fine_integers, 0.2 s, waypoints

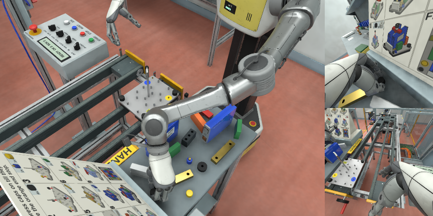R 564 -229 173, -25 46 -85, 96 -1 -29, 104, tips 9 -10 133, 25 112 135, 7 113 135, -11 113 131. L 873 324 19, 20 -5 -98, -25 -97 0, 17, tips 15 -32 135, 26 -65 135, 7 -64 135, -11 -43 72. Base. Camera 1049 573 815, -41 -48 -78, -77 64 0
56396,-22879,17268,-19133,-17520,-1758,10370,877,-988,13310,2490,11223,13492,653,11267,13535,-1139,11307,13135,87294,32357,1884,30752,-3985,3136,1654,1547,-3206,13459,2593,-6525,13528,678,-6435,13534,-1070,-4309,7153,0,0,0

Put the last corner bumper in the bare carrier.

56433,-22900,17265,-19196,-17550,-1822,10370,878,-985,13311,2491,11222,13493,654,11266,13535,-1140,11305,13136,87336,32269,2660,30753,-3987,3130,0,1762,-5032,12936,2483,-5614,13324,679,-5991,13221,-1070,-4309,6853,2,-101,0
